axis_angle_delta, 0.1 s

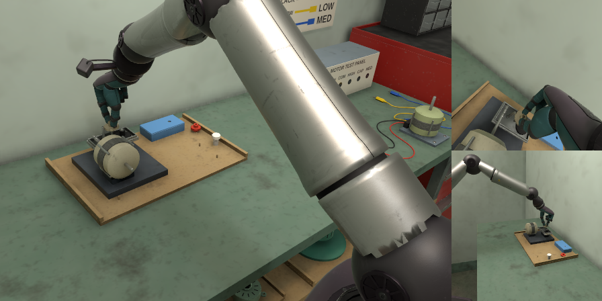R 732 -239 113, 0 0 -100, 96 -27 0, 2, tips 15 34 124, 16 56 125, 6 45 65, -10 42 57, -22 41 52. Camera 72 363 585, 43 -73 -53, -84 -54 6

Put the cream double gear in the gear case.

position: 0.0 -0.1 -1.4; gripper: 0.0; thumb: 0.1 0.7 -0.2; index: 0.1 -0.7 -0.2; middle: 0.0 0.0 0.0; ring: 0.0 0.0 0.0; little: 0.0 0.0 0.0
